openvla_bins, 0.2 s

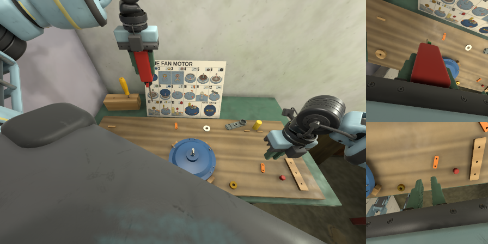R 309 118 456, -1 64 77, 100 -2 2, 17. L -130 -179 449, -2 64 77, 100 -3 4, 42. Base. Camera 573, 0 -64 -77

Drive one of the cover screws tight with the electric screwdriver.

128 128 128 128 128 128 39 150 158 118 128 128 128 74 128 128 128
